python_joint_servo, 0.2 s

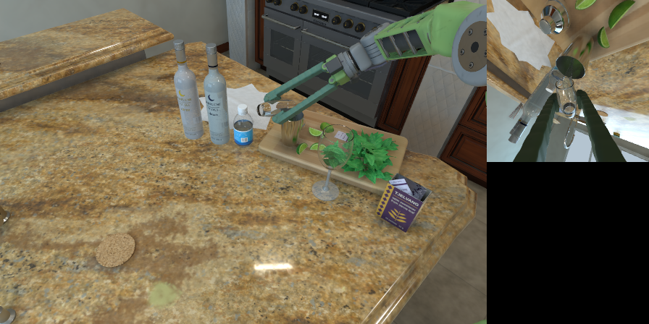R joints 37 59 60 59 67 -148, 832 -257 190, 55 57 -61, -83 29 -49, 45. Torso joints 93. Camera 291 328 738, 55 -46 -70, -66 -75 -3
arm.servo_j([0.644, 1.032, 1.053, 1.027, 1.175, -2.589])
arm.gripper.move(0.045)
torso.move(0.093)

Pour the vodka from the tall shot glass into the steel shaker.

arm.servo_j([0.682, 1.102, 0.980, 1.117, 1.288, -2.580])
arm.gripper.move(0.037)
